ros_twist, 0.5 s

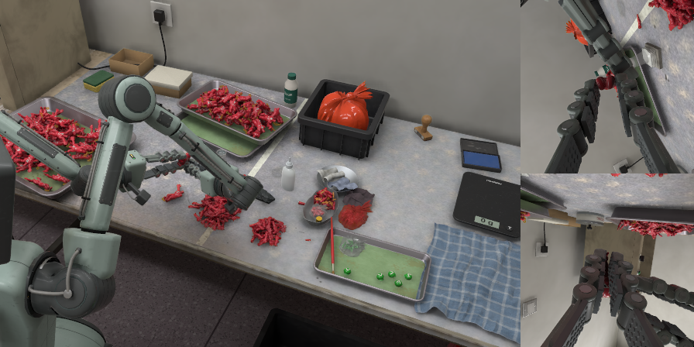R 556 -289 127, 66 70 -29, -70 71 10, 5. L 528 -261 161, 75 -60 -28, -13 29 -95, 20. Camera -468 -597 979, 76 10 -64, 14 -99 1

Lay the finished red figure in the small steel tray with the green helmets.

right_twist: {linear: {x: 0.000, y: 0.000, z: 0.000}, angular: {x: 0.00, y: 0.00, z: 0.00}}
right_gripper: {position: 0.000}
left_twist: {linear: {x: -0.001, y: 0.001, z: 0.000}, angular: {x: 0.00, y: 0.00, z: 0.00}}
left_gripper: {position: 0.032}
